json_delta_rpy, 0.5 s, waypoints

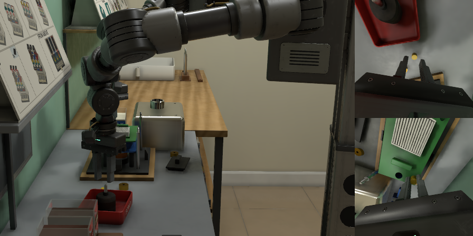R 610 -47 877, 0 0 -100, 67 74 0, 16. L 535 232 812, 0 0 -100, 95 -31 0, 30. Base. Camera 101 1509 1333, 18 -95 -26, -98 -19 2

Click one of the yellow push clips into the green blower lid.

{"right": {"position": {"x": -0.7, "y": -0.2, "z": 0.8}, "rotation": {"roll": 0.4, "pitch": 0.3, "yaw": 0.5}, "grip": 0.07}, "left": {"position": {"x": 1.6, "y": 0.1, "z": -1.2}, "rotation": {"roll": 0.0, "pitch": 0.1, "yaw": 0.0}}}
